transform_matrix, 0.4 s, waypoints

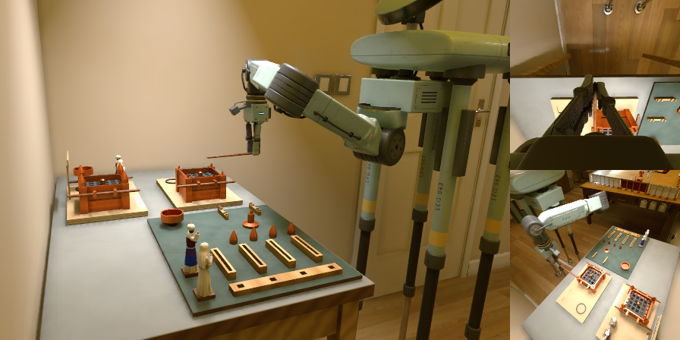R 470 -289 129, 0 1 -100, 3 100 1, 6. Base. Camera 1008 834 383, -42 -87 -25, -90 43 3
matrix: -1.000 0.029 0.001 0.470 0.029 1.000 0.006 -0.289 -0.001 0.006 -1.000 0.129; gripper: 0.006
base: 0.000 0.000 0.000

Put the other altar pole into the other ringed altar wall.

matrix: -1.000 0.029 0.002 0.468 0.029 1.000 -0.003 -0.294 -0.002 -0.003 -1.000 0.082; gripper: 0.000
